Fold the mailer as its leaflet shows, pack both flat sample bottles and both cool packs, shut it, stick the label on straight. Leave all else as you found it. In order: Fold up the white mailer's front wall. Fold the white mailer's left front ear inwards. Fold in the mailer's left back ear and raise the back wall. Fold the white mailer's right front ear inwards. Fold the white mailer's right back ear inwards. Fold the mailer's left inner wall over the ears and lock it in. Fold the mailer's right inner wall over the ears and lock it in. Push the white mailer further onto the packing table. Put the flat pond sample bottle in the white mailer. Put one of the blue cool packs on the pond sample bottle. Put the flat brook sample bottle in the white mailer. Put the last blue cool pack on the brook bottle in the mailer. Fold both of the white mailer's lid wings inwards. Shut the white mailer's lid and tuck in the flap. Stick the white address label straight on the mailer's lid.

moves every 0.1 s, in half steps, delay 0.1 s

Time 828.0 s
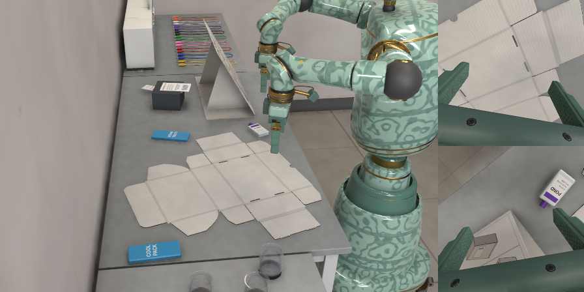C531 R546681661501600500475500403110e582617722 L544672542500600500476500403110e607609507

hold
E491499
E468495
E436491
E402486
E376482
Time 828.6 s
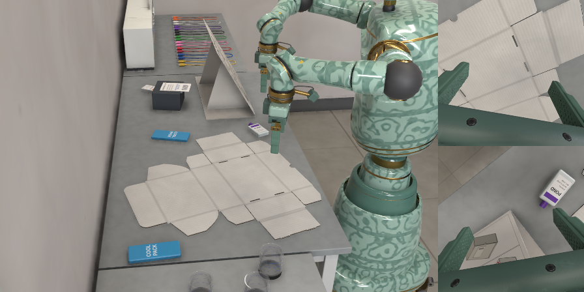C531 R546681660501600500475500403110e582617722 L544672542500600500476500403110e607609507

E361479
E360479
E372481
E398485
E433490
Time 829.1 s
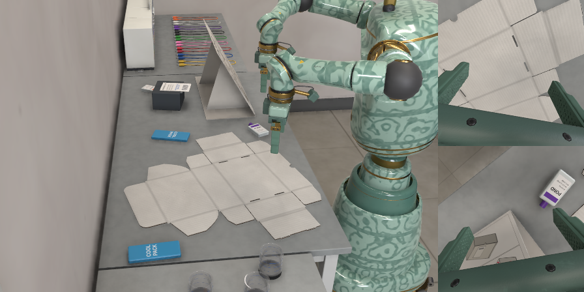C531 R546681661501600500475500403110e582617722 L544672542500600500476500403110e607609507

hold
hold
hold
hold
hold
hold
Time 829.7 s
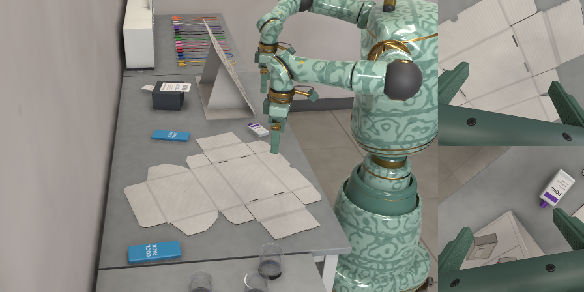C531 R546681661501600500475500403110e582617722 L544672542500600500476500403110e607609507

L500498500
R502492499e503484497 L502492499e502472506
R502474499e510458494 L504476498e506430515
R504456500501500502500e515436490 L504458500e505404522
R504448500e517432489 L503448501501500502500e503400524
R503448501e516436487 L502448499e503410523
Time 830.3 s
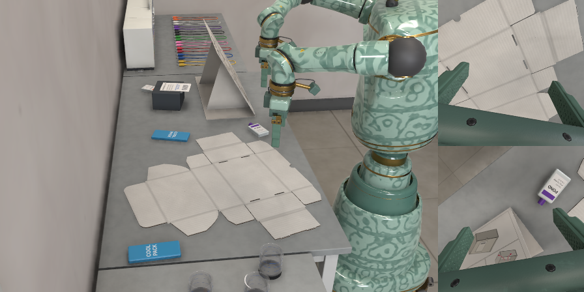C531 R547674660500600500475500403110e584610721 L545665542500600499476499403110e607597510

R500456500e514444488 L500454500e500426517
R500462500e513450488 L500462500e495436515
R500474500e510458487 L500474500e492444512
R498488501499500498500e505476491 L500488500500500500500e491462510
R500500500e500494496 L500498500
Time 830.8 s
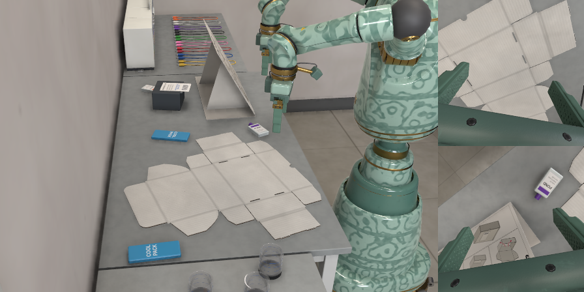C531 R547664660500600500475500403110e588595717 L544655542499600500476500403110e607576514

hold
R500498500
hold
hold
B500503502
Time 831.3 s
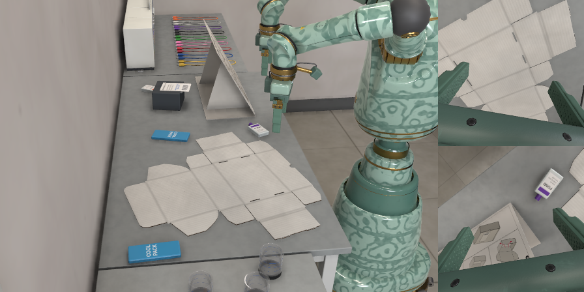C531 R547665661501600500475500403110e588594717 L544655542499600500476500403110e606575515

B500510506
B499517511
B499523515
B498529519
B498535522
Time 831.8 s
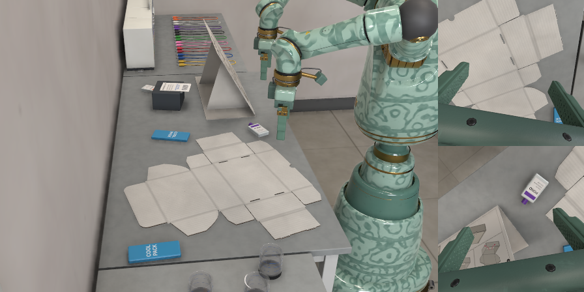C531 R544665648501600500479500402110e584594708 L546655530499600500480500402110e609575507

B498540525
B498544528
B497547531
B497549532
B496551533
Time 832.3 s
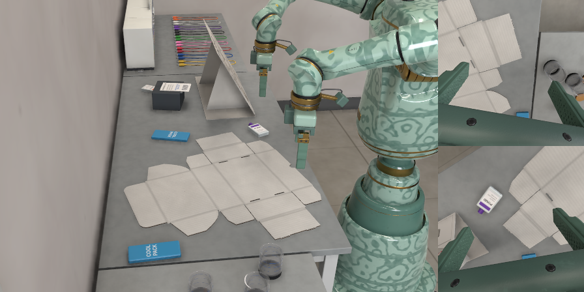C531 R539665614501600500489500401110e574594679 L553655496500600500490500400110e618575481

B496552533
B497551533
B497549532
B497546530
B498543527
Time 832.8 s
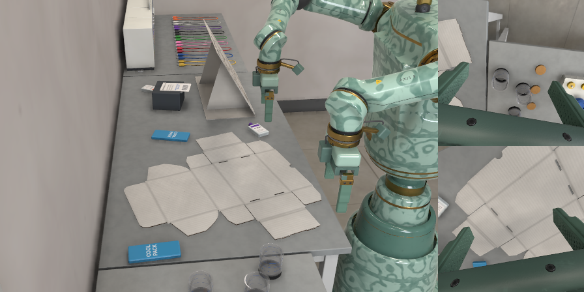C531 R538665576501600500500500400110e565594641 L566655460500600500501500400110e633575450

B498539525
B498534522
B499529518
B499523514
B499516510
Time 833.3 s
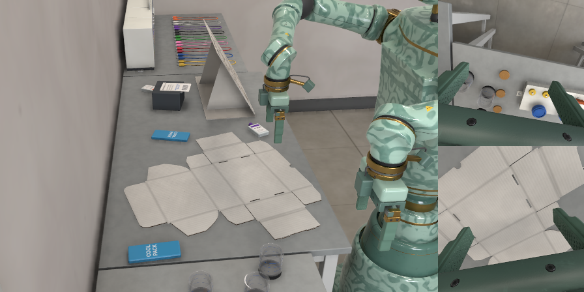C531 R541664543501600500509500400110e561594612 L579655431499600500510500401110e646575428

B500508506
hold
hold
hold
hold
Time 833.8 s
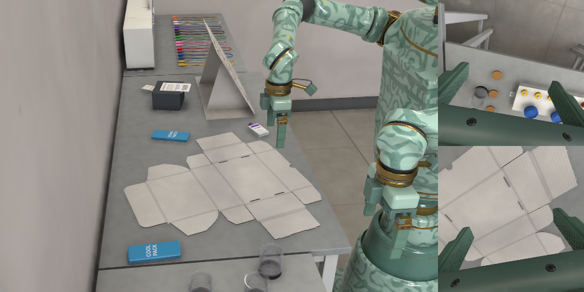C531 R541665539501600500511500401110e561594606 L581655428500600500512500401110e649575424

hold
hold
hold
hold
R506500496498502498500
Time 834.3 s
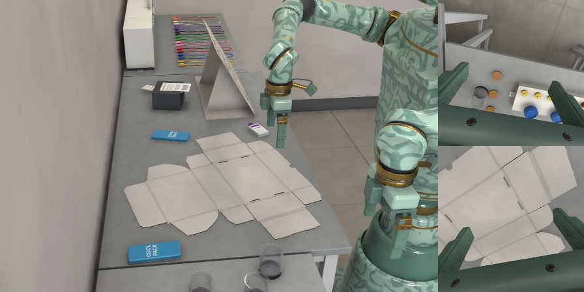C531 R542665539501600500511500401110e561594606 L581655427500600500512500401110e649575424

R514504490494504494500
R524508483490508490500e498506502
R533510475486512486500e498506502
R545510465482516482500e498508506
R555510456477522477500e496514504
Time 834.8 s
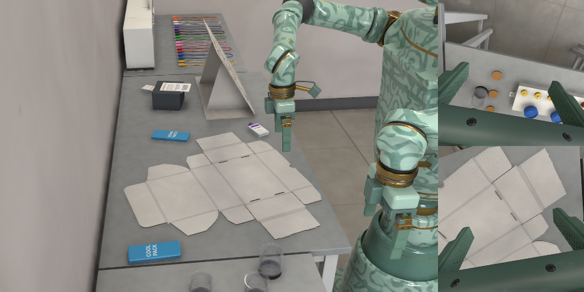C531 R547667534509599491503491400110e560595607 L581655427500600500512500401110e649575424

R563506450473528469500e496514506
R568500444471534463500e496516512
R570490438471542457500e496518514
R572480432471548451500e494526512
R568466428470554443500e496522514
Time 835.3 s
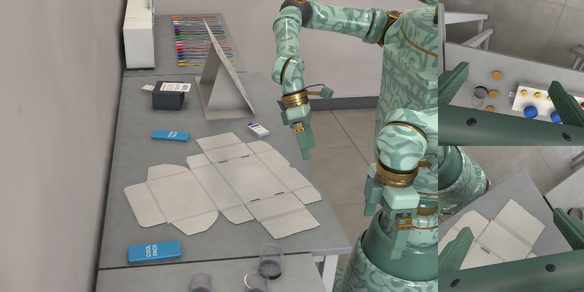C531 R564667519531587461466472410110e559599608 L581655427500600500512500401110e649575424

R558454426472562437500e496522512
R544444429476568429500e496524514
R530440433480572423500e496528514
R510438440484574416500e496528514
R491442450488578410500e498524512
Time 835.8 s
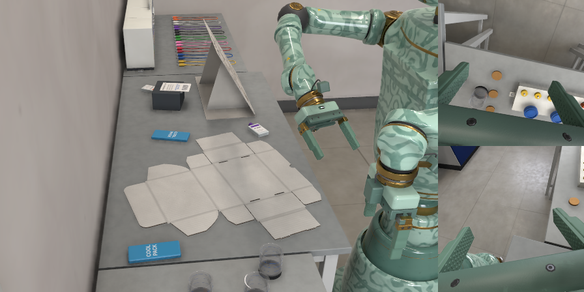C531 R576653500539551423411497454110e558604611 L581655427500600500512500401110e649575424

R471454461491580404500
R455470475495582402500
R444492492499582400500
R438514508503582400500
R439536524507582402500
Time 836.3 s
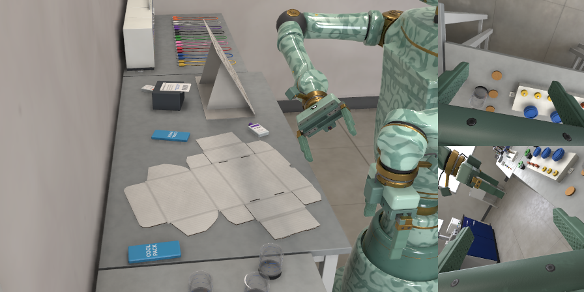C531 R566646493503526404435574518110e558610614 L581655427500600500512500401110e649575424

R445556542511582406500
R458572557514582412500e500524512
R472584571516580418500e500522510
R486588582520576425500
R503586592524572435500
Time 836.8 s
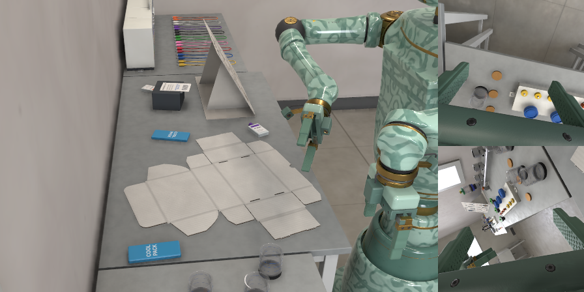C531 R555664507465551421533585541110e558617618 L581655427500600500512500401110e649575424

R517580598527568445500
R527574601529564453500e502516506
R533564601531558459500e502516506
R535550597529550467500e502510508
R536540589529544475500e502512504
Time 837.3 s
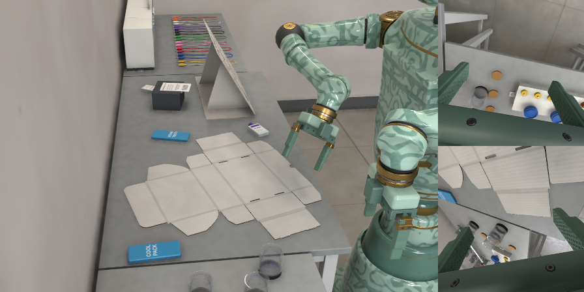C531 R561683533461583461584550521110e559622621 L581655427500600500512500401110e649575424

R536530581527536481500e502512502
R534520571526530485500e500510504
R528514563522526489500e502508502
R523510551518520492500e502506502
R519506541516514494500e500504500
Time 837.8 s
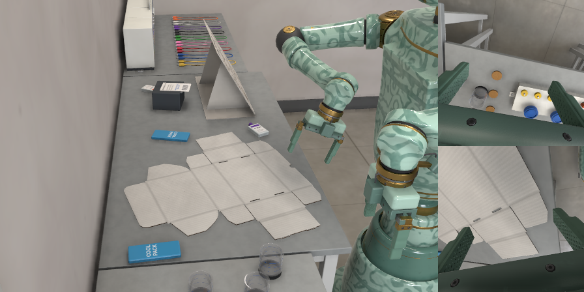C531 R569689551466593489594534505110e560626623 L581655427500600500512500401110e649575424

R515502530512510496500e500504500
R508500518508506498500e500502498
R504500510
hold
hold
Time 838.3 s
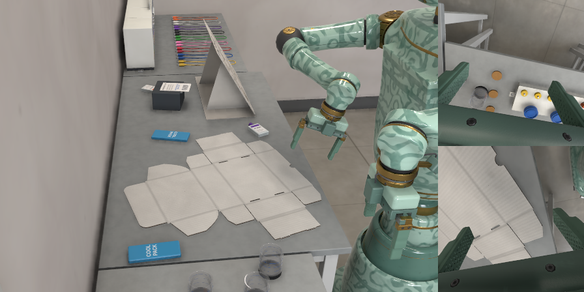C531 R572690558469595500595531500110e560627623 L581655427500600500512500401110e649575424

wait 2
L502502498502498500500
L504508494504492502500e508514492
L506516492506486502500e514528486
L508522490508482502500e516538482
L508532490512478502500e521550477
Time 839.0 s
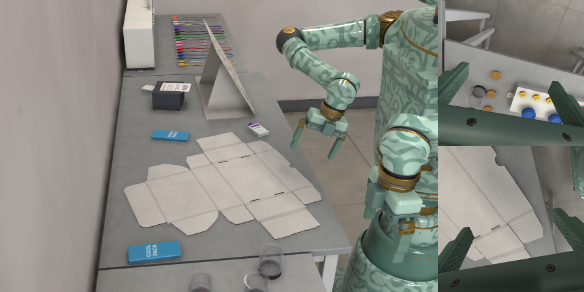C531 R572690558469595500595531500110e560626623 L582657426499600502517502402110e650578422

L506542494516474504500e521568473
L504554500518470502500e517580474
L498562510520470499500e509590476
R500500500 L491572524524472497500e499598480
L481578543526472495500e490612484
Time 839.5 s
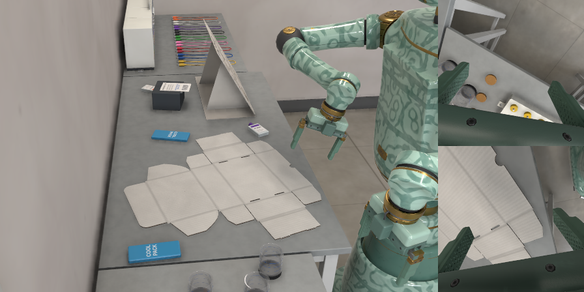C531 R572690558469595500595531500110e560626623 L583670426495598517541517410110e655596415

L472582563526476491500
L458580583524482489500
L453578601522486487500e436612514
L441566620520492487500e421600524
L436552636516498486500e403588537
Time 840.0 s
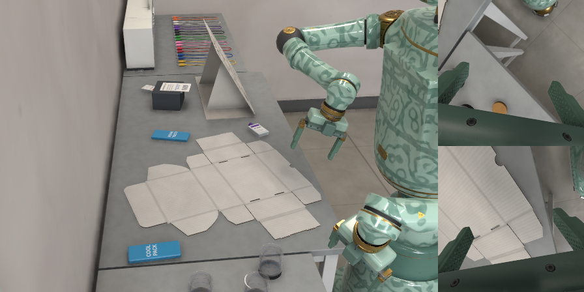C531 R572690558469595500595531500110e560626623 L574692444498592538560532426110e645627415

L434540648510502486500e391576549
L436526654502508488500e384558559
L440512654496512490500e382540569
L444498650490514494500e382520577
L452490641484514498500e388502583
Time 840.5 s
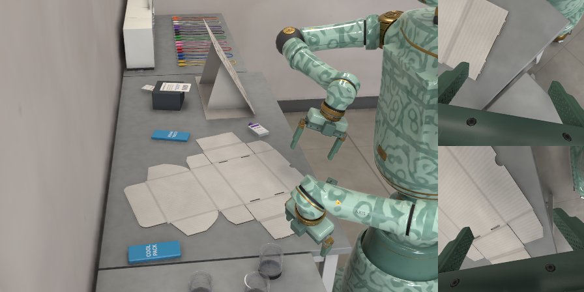C531 R572690558469595500595531500110e560627623 L556702483512589544561528426110e616645429

L460482631480516503500e396488587
L465478617476514507500e406476587
L469476603474512511500e418466584
L474474589474512513500e432462580
L478472575476510515500e444462576
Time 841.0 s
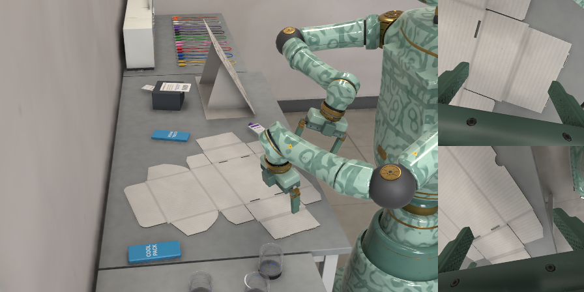C531 R572690558469595500595531500110e560627623 L545698517514596523550513414110e588641452

L482474561478508515500e458462565
L485478548482506514500e467466555
L489482538484504512500
L493486526488504508500
L494488516492502506500
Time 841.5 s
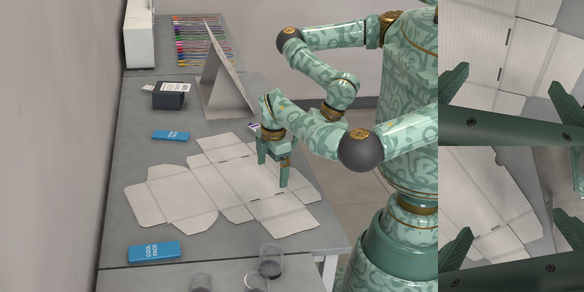C531 R572690558469595500595531500110e560627623 L540692532503600503543502410110e577632469

hold
hold
hold
hold
R504510502500502500500 L478540515500502500460
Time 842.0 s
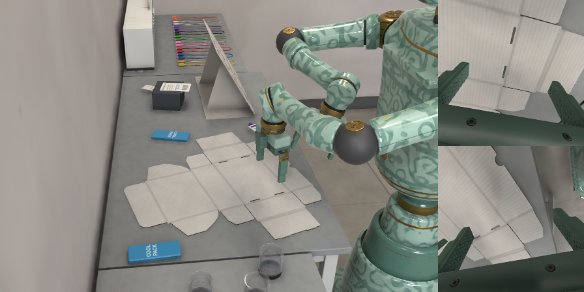C531 R572690558469595500595531500110e560627623 L539690534500600500542500409110e576630472

R508520502 L457582527502502500460
R508526502 L447602531502500500460
R508526502500502500500 L449596527500500502480
R510524502 L471572519
R512524502 L490546508
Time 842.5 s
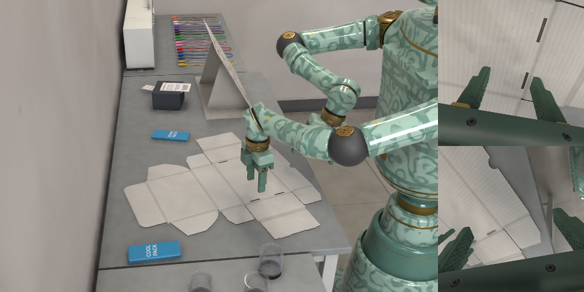C531 R573695559469595501595531499110e561630622 L529709540501600500542500409050e577641487

R510524500 L498524500
R510524500500502500500 L502514498
R508526502 L512514488
R508526502 L525514477
R508524500 L543514461502502500500
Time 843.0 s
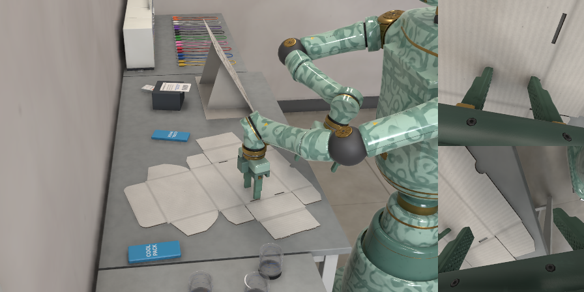C531 R576702559469595501595531498110e562636622 L528714540500600500541500409049e578644490

R508524500500502500500 L553514449502504500500
R508524500 L550514445502510500500
R506524502 L543514449502518498500
R494528502 L529514459500526498500
R482530500 L515514470500532498500
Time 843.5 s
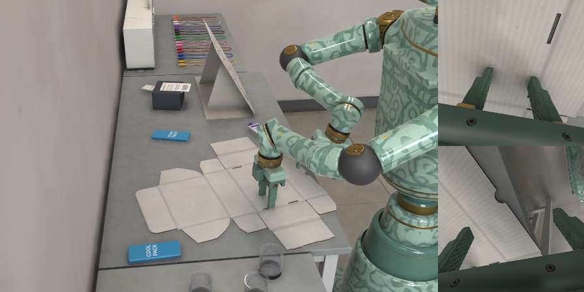C531 R578709559469595501595531497110e564641621 L539714529499600500534500406049e581645472

R478528501 L499514480500534500500
R478524499 L486514490500536500500
R480520499 L480514499500534500500
R482514500 L480514503502528500500
L486514502502518500500
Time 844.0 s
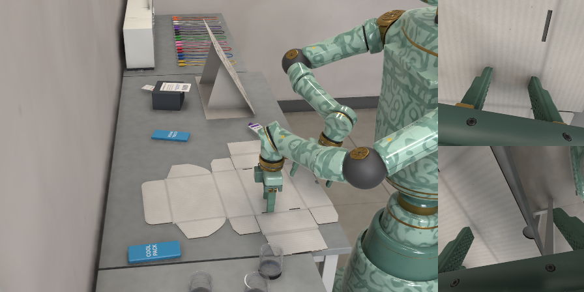C531 R573716560469595501595531497110e566644623 L538714526500600499505499400050e582645471

R496500500
hold
hold
hold
R492500514500490500500 L512514502
R487500528500478500500 L524514503
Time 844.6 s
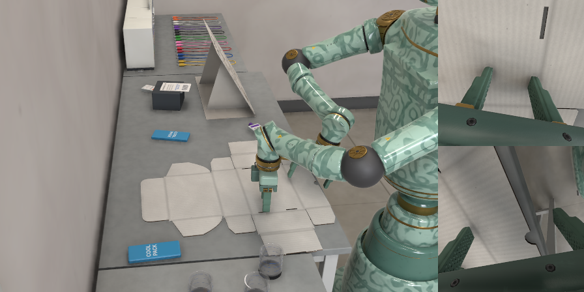C531 R572717560469595501595531497110e566645624 L537714526500600499498499400050e581645472

R485500536500472500500 L534514505
R489498534500474500500 L536514505
R489496520500484500500 L526514501
R488494506
R490480498
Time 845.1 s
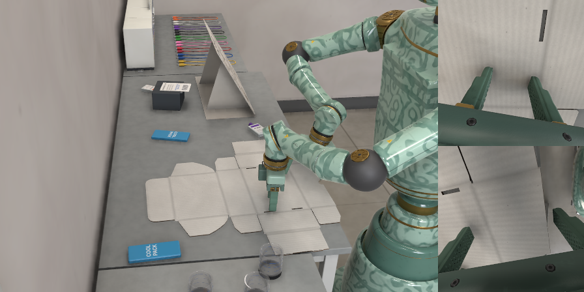C531 R569717567470595495594531516110e567642636 L542714527499600499497499400050e583646469

R494464498
R496458498
R492460498
R484460496
R478462495
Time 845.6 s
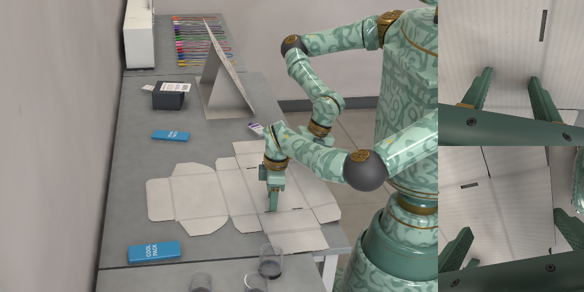C531 R567709567470595495594530516110e566636636 L542714527499600499497499400050e583646469

R472464495
R470466493500502502485
R480478495500502496500
R492490496502502486460
R498496498503502478464
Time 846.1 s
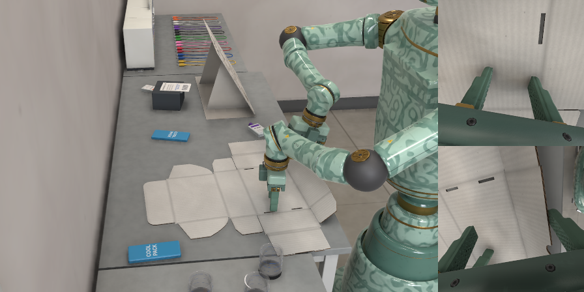C531 R562700566472596496595528516096e564629637 L542714527499600499497499400050e583646469

R500500498505502472460
R506502498505500470460
R506502498503500470500
R502502500501500480500
hold
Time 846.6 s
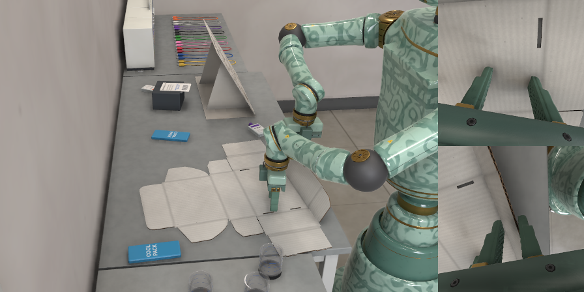C531 R564700566494600500598506517021e563627636 L542714527499600499497499400050e583646469

R498500500500502500500
R498500498500502502479
hold
hold
hold
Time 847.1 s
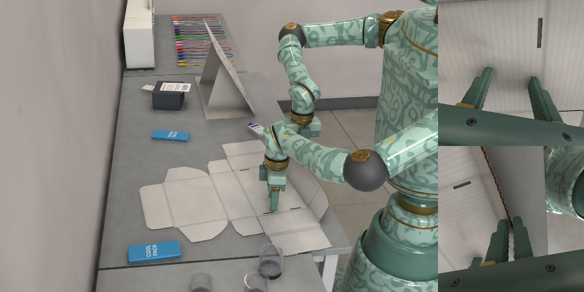C531 R564700566499600500599501517008e563627636 L542714527499600499497499400050e583646469

hold
hold
R488500502500492502510
R476500505500484504508
R470502503500488502500
R468506497500496498500
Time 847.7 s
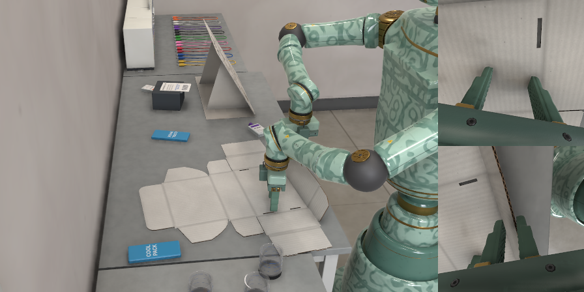C531 R561700567497600500597503525017e563627636 L542714527499600499497499400050e583646469

R474508493500500496500
R480508495502502496483
R490506498
R502506500
R504506502
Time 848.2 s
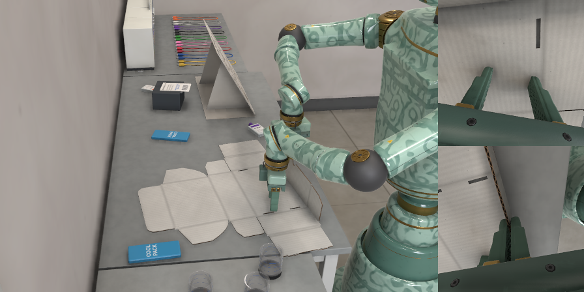C531 R556701566499600500597501526003e563628635 L542714527499600499497499400050e583646469

hold
hold
R508498500500506496500 L515472470506498500460e509480454
R514492496498512496500 L526434437508496500460
R520486491496516496500 L536418411510496500460
